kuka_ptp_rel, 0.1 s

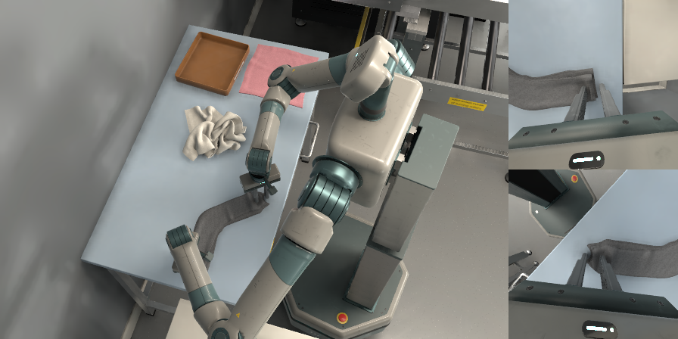R joints 50 5 -93 112 51 -99 147, 339 89 869, 0 0 -100, 68 74 0, 30. L joints 15 63 -37 116 57 -85 51, 430 422 868, 0 0 -100, -21 98 0, 30. Torso joints 859. Base. Camera -71 810 2609, 24 -41 -88, -89 -45 -4

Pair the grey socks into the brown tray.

R: PTP_REL {A1 0.54, A2 -0.34, A3 0.65, A4 0.36, A5 0.81, A6 -0.76, A7 0.25}
L: PTP_REL {A1 0.32, A2 0.56, A3 0.38, A4 0.72, A5 0.75, A6 -0.57, A7 0.23}
